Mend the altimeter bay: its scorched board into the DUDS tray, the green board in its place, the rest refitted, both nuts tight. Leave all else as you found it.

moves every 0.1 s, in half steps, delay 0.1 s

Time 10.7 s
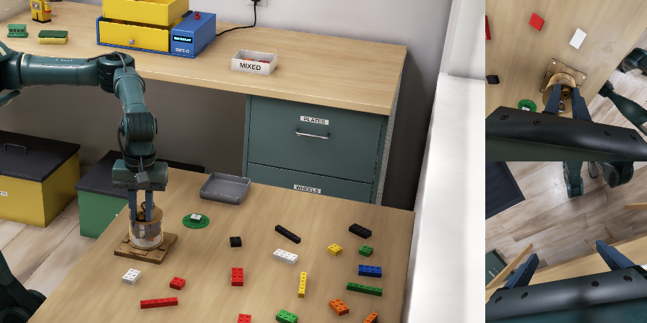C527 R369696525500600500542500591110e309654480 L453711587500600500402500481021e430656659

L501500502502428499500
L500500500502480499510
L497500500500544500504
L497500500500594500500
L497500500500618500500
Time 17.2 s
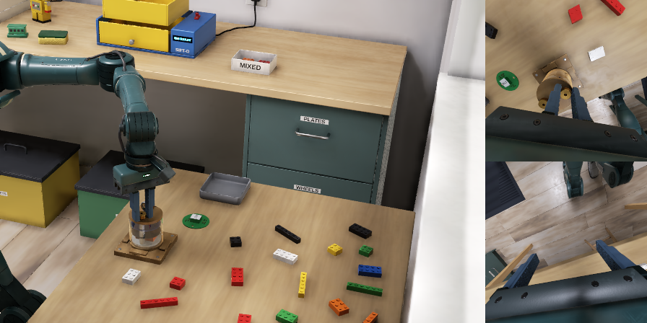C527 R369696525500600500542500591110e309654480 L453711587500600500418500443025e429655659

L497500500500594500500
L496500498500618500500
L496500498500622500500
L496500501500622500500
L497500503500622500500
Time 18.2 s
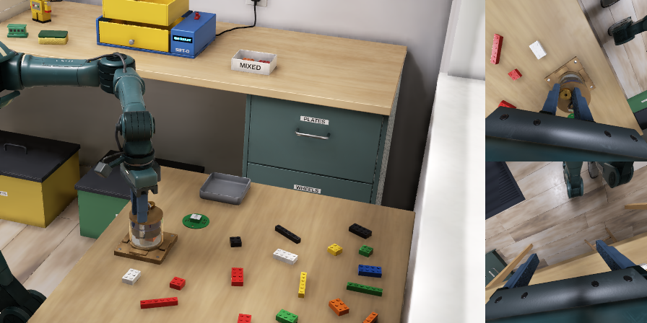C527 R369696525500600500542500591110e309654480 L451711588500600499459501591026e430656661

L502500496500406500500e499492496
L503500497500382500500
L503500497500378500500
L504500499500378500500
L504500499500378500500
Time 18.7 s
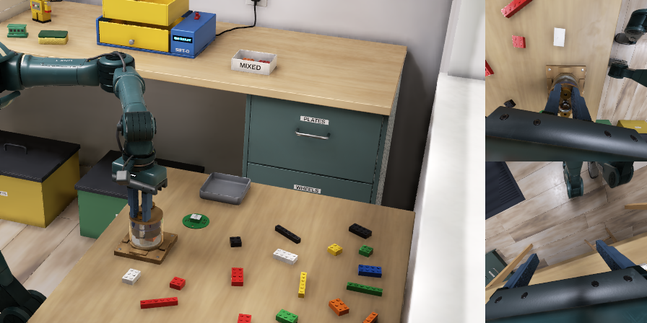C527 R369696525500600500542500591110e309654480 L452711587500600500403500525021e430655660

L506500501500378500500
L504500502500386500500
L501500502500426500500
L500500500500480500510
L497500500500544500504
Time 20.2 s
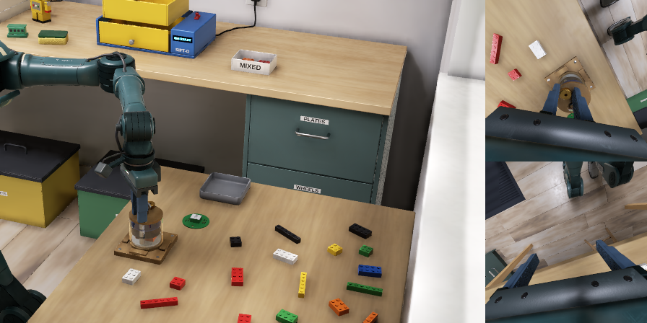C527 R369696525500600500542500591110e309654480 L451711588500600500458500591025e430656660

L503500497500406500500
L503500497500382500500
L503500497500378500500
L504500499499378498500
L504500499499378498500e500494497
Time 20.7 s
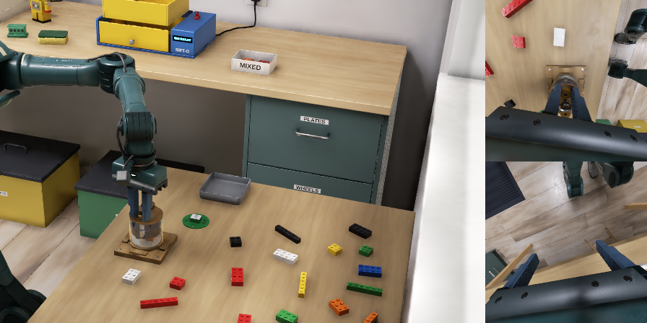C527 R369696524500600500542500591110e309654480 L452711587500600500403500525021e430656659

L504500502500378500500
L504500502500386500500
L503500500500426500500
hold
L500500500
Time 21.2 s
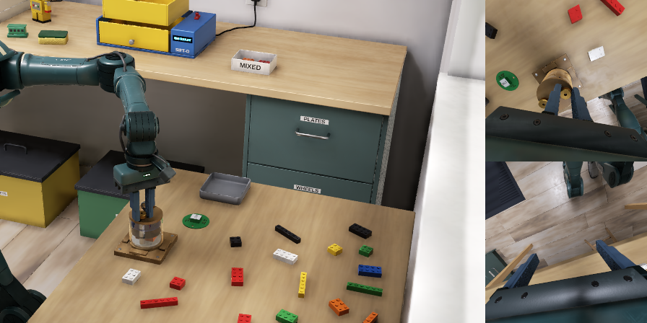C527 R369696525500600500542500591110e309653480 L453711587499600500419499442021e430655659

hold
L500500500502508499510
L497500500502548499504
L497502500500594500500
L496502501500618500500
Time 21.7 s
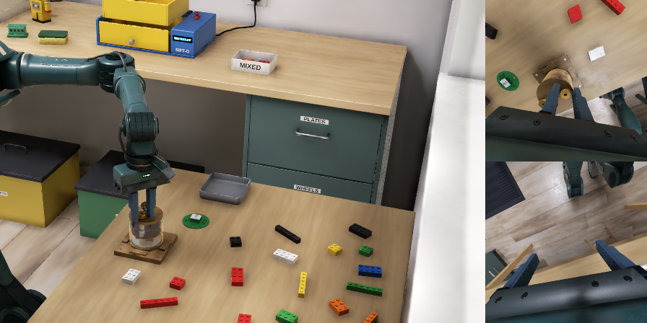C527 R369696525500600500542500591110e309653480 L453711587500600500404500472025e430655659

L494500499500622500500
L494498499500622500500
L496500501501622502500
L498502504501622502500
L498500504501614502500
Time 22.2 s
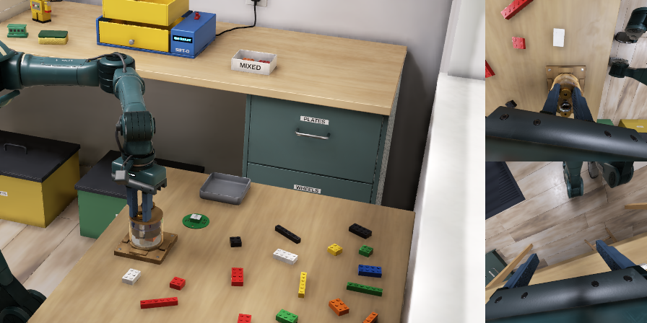C527 R369696525500600500542500591110e309653480 L452711587500600500425500566025e430656660

L497500503500572500500
L498500501500520500475
L502500499500456500500e498492501
L503500497500406500500
L505500496500382500500
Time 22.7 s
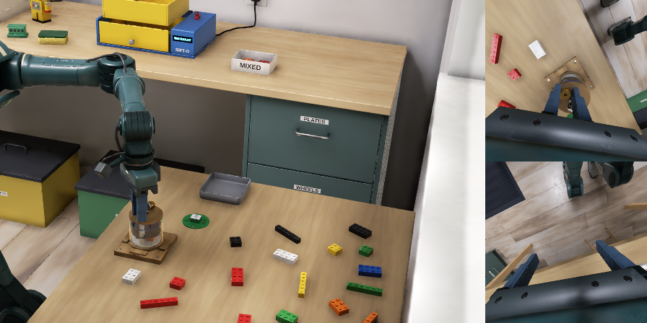C527 R369696525500600500542500591110e309654480 L452711588500600500439500580021e430656660

L503500497499378498500
L504500499499376498500
L504500499499376498500
L506500501500378500500
L504500502500386500500
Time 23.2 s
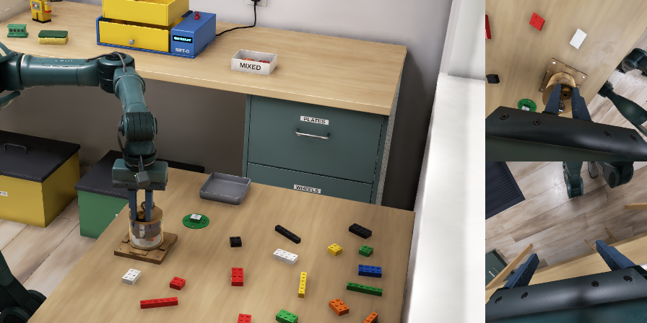C527 R369696525500600500542500591110e309654480 L453711587500600500402500481021e430656659

L501500502500428500500
L500500500502480499510
L497500500502544499505
L497500500500594500500e500494503
L497500500500618500500
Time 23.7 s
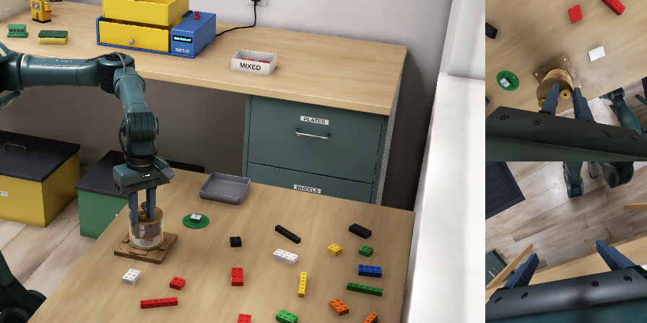C527 R369696525500600500542500591110e309654480 L453711587500600500408500462026e430655659

L496498498500622500500
L494500499501622502500
L497500503501622502500
L495500504500622500500
L495500504500614500500
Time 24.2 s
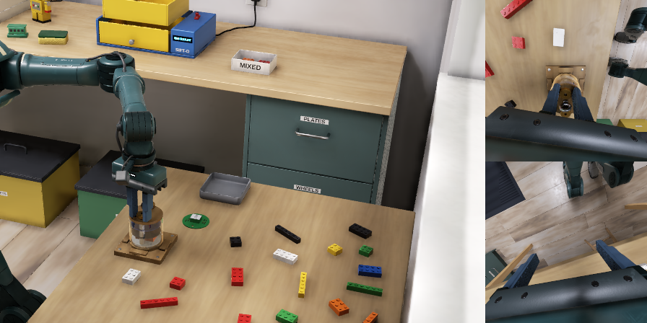C527 R369696525500600500542500591110e309654480 L452711588500600500424500565026e430656660

L498500501501574502500
L501500502501520502475
L502500499500454500500
L502500499499406498500
L503500497500382500500
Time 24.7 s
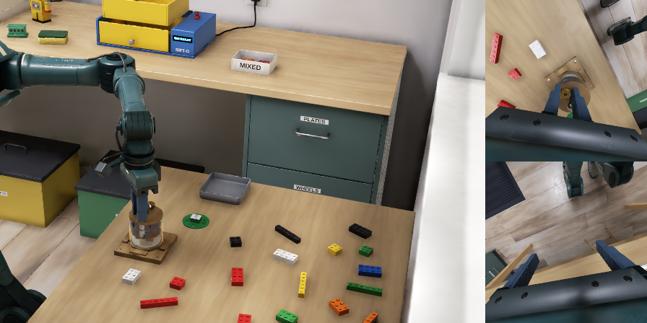C527 R369696525500600500542500591110e309654480 L452711588500600500439500579021e430656660

L503500497500378500500e499494498
L504500499499378498500
L504500499499378498500
L506500501500378500500
L504502502500386500500
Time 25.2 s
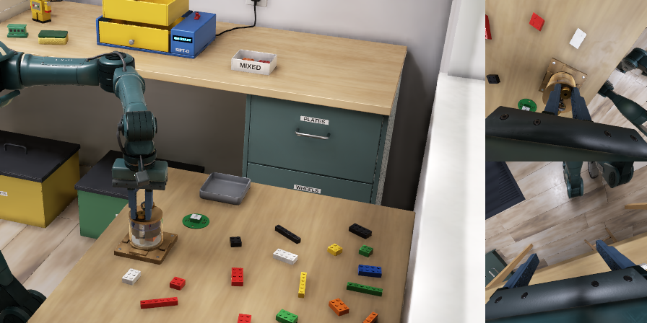C527 R369696525500600500542500591110e309654480 L453711587500600500402500481021e430655659

L501500502500426497500
L500500500502480499510
L499502498500544500504
L497500500500594500500
L497500500500618500500
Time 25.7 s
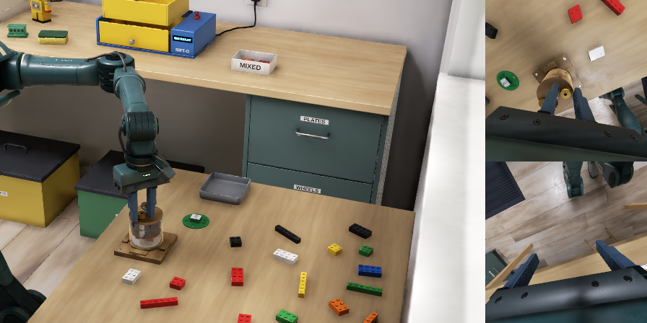C527 R369696525500600500542500591110e309654480 L453711587500600500408500461025e430656660

L494500499500622500500
L494500499501622502500e500496497
L497500503501622502500
L497500503500622500500
L497500503500614500500
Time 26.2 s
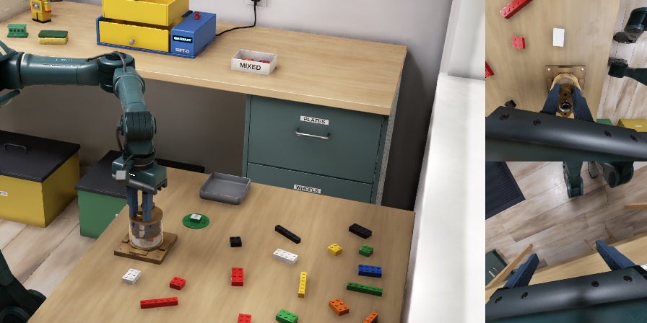C527 R369696524500600500542500591110e309653480 L452711588500600500424500565025e430656660

L497500503500574500500
L498500501500520500475
L502500499500454500500
L503500497500406500500
L503500497500382500500
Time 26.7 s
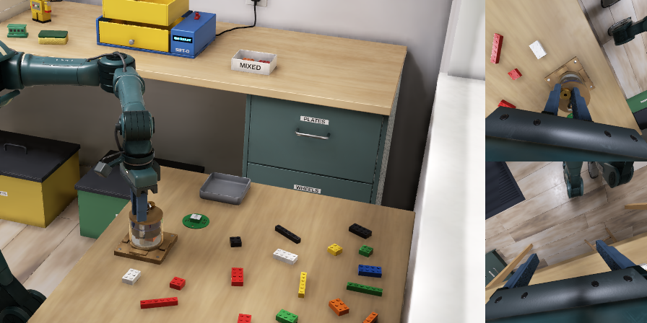C527 R369696525500600500542500591110e309653480 L452711588500600500439500579021e430656660

L504500499500378500500
L504500499500378500500e499490498
L503500500500378500500
L504500502500378500500
L504500502500386500500
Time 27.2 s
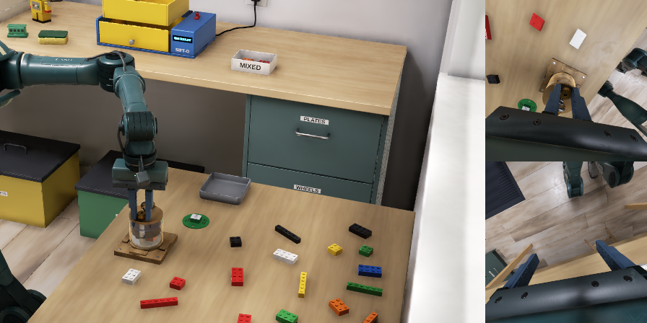C527 R369696524500600500542500591110e309654480 L453711587500600500402500481021e430655659

L501500502500426500500
L500500500502480499510
L497500500500546500504
L497500500500594500500
L497500500500616500500
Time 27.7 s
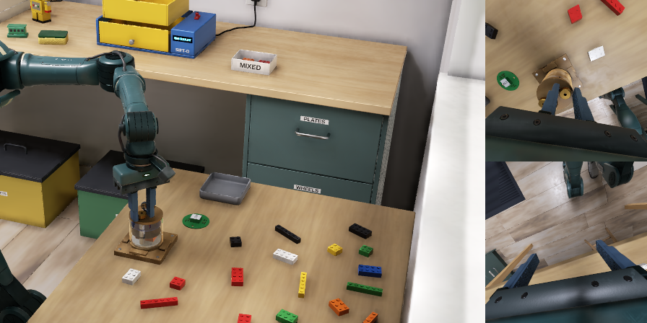C527 R369696524500600500542500591110e309654480 L453711587500600500408500462025e430655660

L496500498500622500500
L496500501501624502500
L495500504501622502500
L495500504500622500500
L497500503500614500500
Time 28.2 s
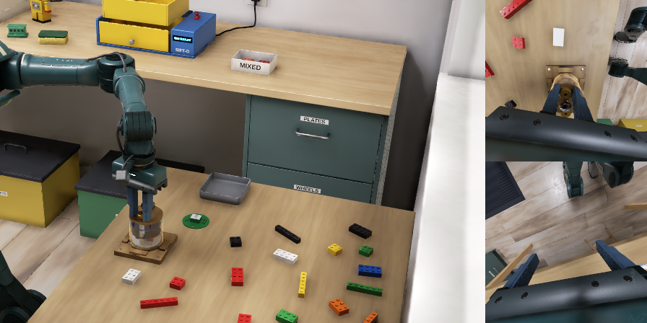C527 R369696525500600500542500591110e309654480 L452711588500600500424500565025e430656660

L498500501500572500500
L500500500500520500475
L502500499500456500500
L503500497500406500500e499492498
L503500497500382500500
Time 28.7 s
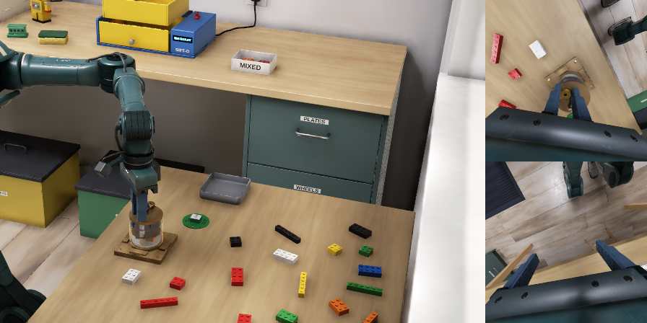C527 R369696525500600500542500591110e309654480 L452711588500600500439500579021e430656660

L503500497500378500500
L504500499500378500500
L504500499500378500500
L504500502499378498500
L504500502499386498500
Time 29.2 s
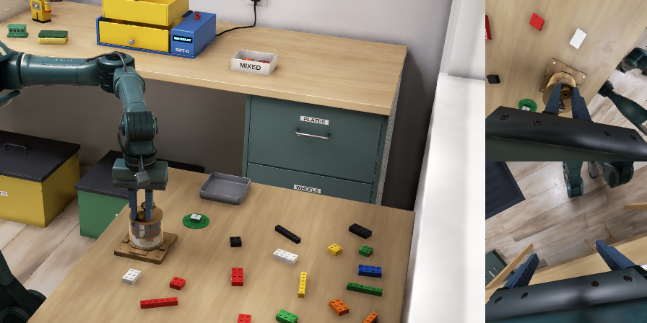C527 R369696524500600500542500591110e309654480 L453710587500600500402500481021e430655659

L501500502500426500500
hold
L500500500
L500500500500500500500
L500500500500508500510
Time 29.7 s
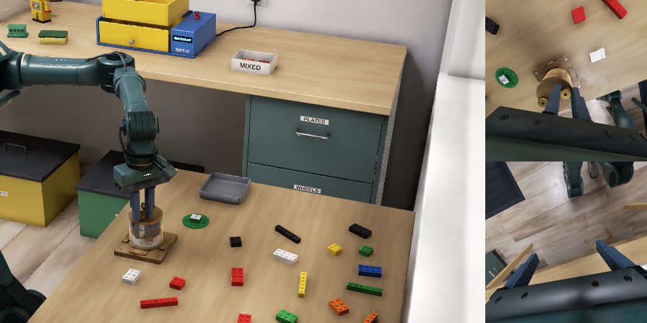C527 R369696525500600500542500591110e309654480 L453710587500600500419500441021e430655659

L497500500500548500505
L497500500500594500500
L497500500500618500500
L496500501500622500500e500496503
L496500501500622500500
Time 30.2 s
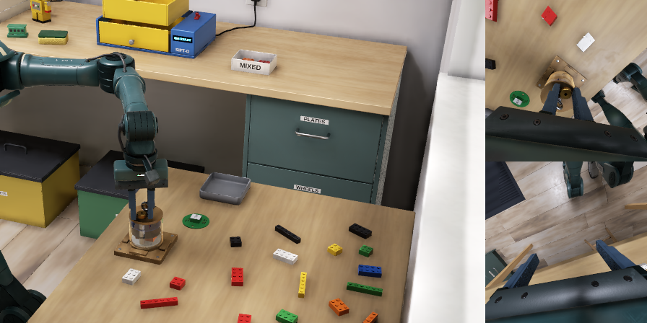C527 R369696525500600500542500591110e309654480 L452710587500600500400500505026e430656660

L496500501500622500500
L497500503500622500500
L497500503501614502500
L498500501501572502500
L500500500500520500475
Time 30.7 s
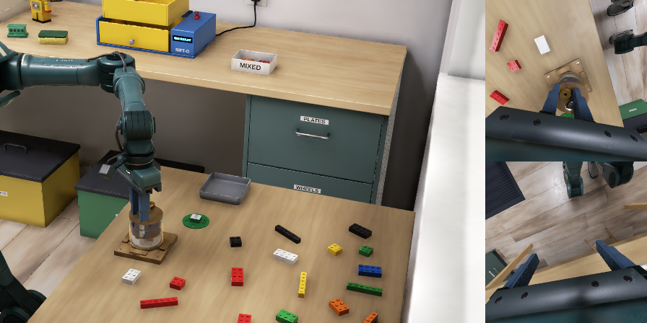C527 R369696525500600500542500591110e309654480 L451710588500600500457500590026e430656660

L502500499500456500500
L502500499500406500500
L503500497500382500500
L503500497499378498500e500494497
L504500499500378500500
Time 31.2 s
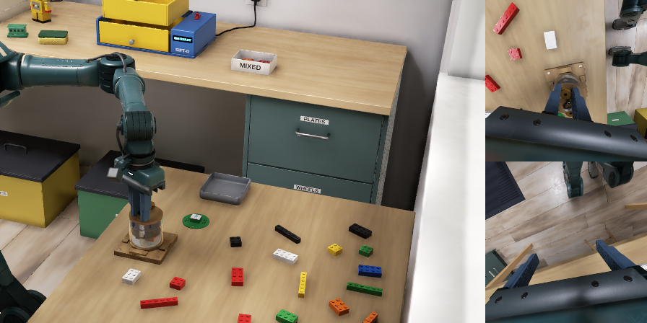C527 R369696524500600500542500591110e309654480 L452710587500600500411500546021e430656660

L504500499500378500500
L504500502502378499500
L504500502500386497500
L501500502499426498500
L501500502500480500510
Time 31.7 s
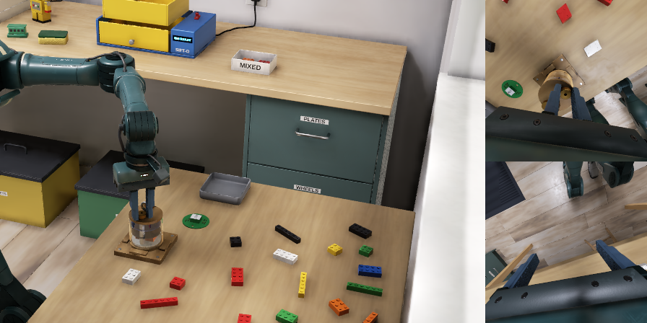C527 R369696525500600500542500591110e309653480 L453710587500600500416500446021e430655659

L499500498500544500504
L496500498500594500500
L494500499500618500500
L496500501500622500500e500496503
L496500501500622500500
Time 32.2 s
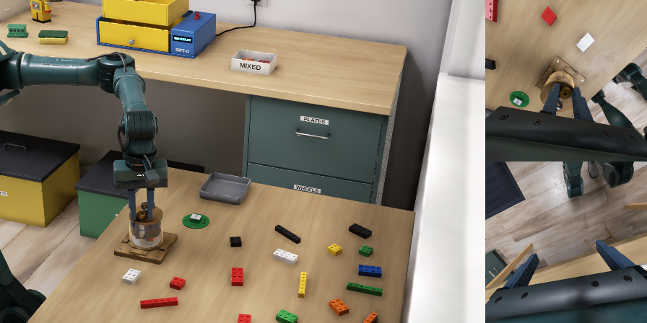C527 R369696525500600500542500591110e309653480 L452710587500600500401500516025e430656660

L496500501500622500500
L497500503500622500500
L498500504501614502500
L500500503503572500500
L500500500500520500475
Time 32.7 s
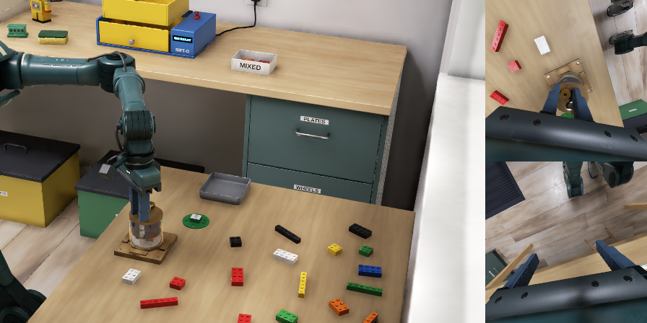C527 R369696525500600500542500591110e309653480 L452710588500600500455500589025e430656660

L500500497500456500500
L502500499500406500500
L503500497500382500500
L503500497499378498500
L504500499500378500500e499490498
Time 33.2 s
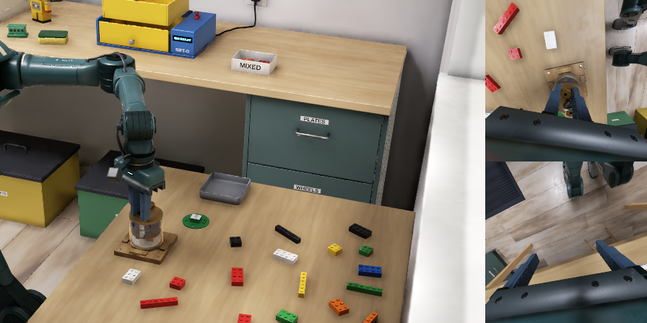C527 R369696524500600500542500591110e309653480 L452710587500600500411500546021e430656660

L504500499500378500500
L504500502502378499500
L504500502500386497500
L501500502499426498500
L501500502500480500510
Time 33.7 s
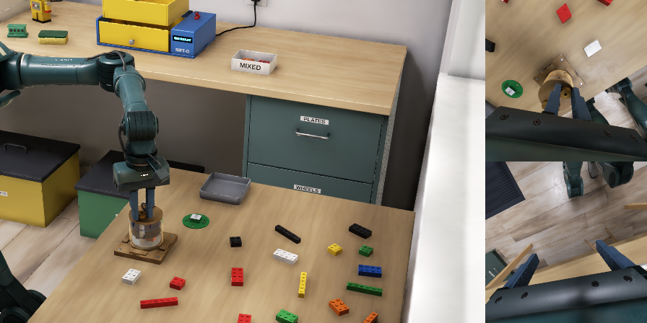C527 R369696525500600500542500591110e309654480 L453710587500600500416500446021e429655659

L499500498500544500504
L496500498500594500500
L496500498500618500500
L496500501500622500500
L496500501500622500500
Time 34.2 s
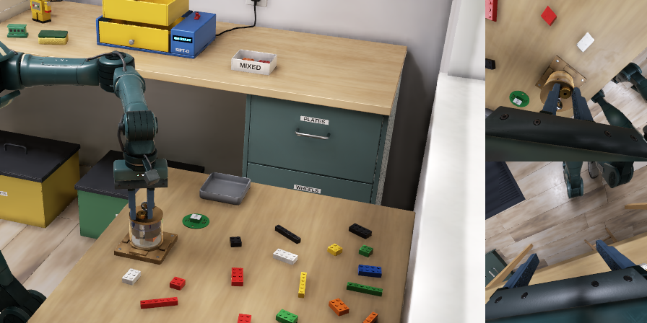C527 R369696525500600500542500591110e309654480 L452710587500600500400500505025e430655660

L497500503500622500500
L497500503500622500500
L497500503500614500500
L497500503500574500500
L498500501500520500475
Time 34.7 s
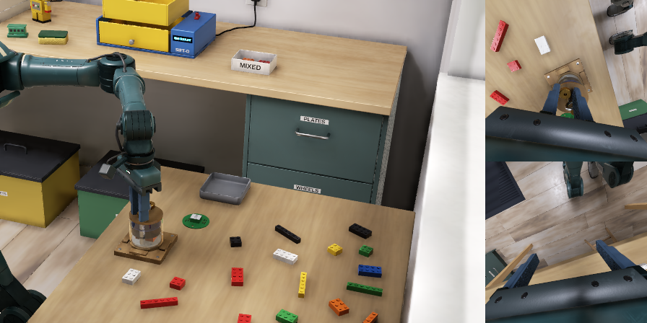C527 R369696525500600500542500591110e309654480 L451710588500600499455501589025e430656661

L502500499500454500500e501492494
L503500497500404500500
L503500497500382500500
L504500499500378500500
L504500499500378500500
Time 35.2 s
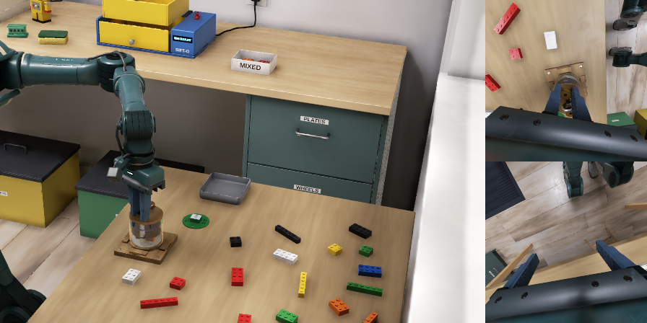C527 R369696524500600500542500591110e309653480 L452710587500600500411500546021e430655660

L506500501500378500500
L504500502500378500500
L504500502500386500500
L501500502502428499500
L500500500502480499510
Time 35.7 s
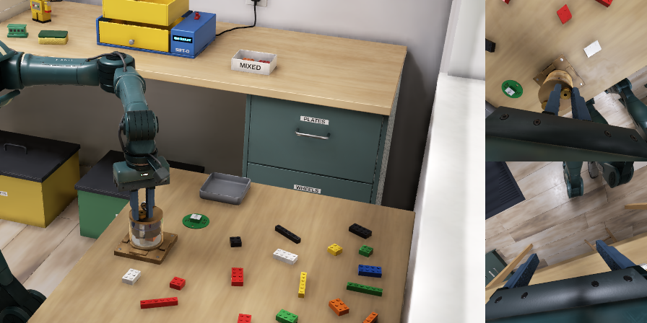C527 R369696525500600500542500591110e309653480 L453710587500600500416500445021e430655659

L497500500500544500505
L496500498501594502500e498492501
L494500499501618502500
L496498498500622500500
L497500503500622500500
